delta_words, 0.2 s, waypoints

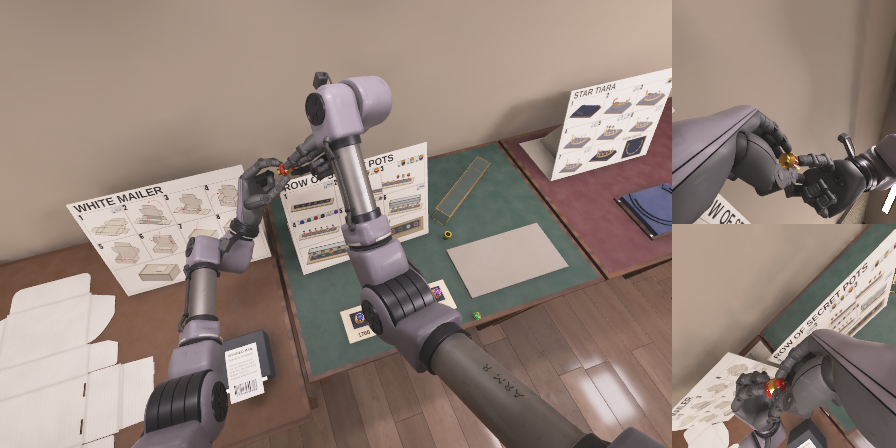R -92 499 427, -84 49 -22, 34 80 48, 11, tips 15 33 124, 22 60 125, 5 58 124, -12 43 56, -28 40 51. L -119 512 418, 86 -43 28, 44 35 -83, 21, tips 15 -29 124, 22 -66 125, 5 -66 125, -11 -41 62, -27 -38 56. Base. Head -17 60. Camera 877, 0 87 50, 100 0 0

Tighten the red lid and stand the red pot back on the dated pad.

R left 1 tipaway 0 close 11t503519493i499490496m500491496r500499501l500500500 L right 1 tipaway 0 open 7t500504500i500496500m500496500r500500501l500500500 B500500500
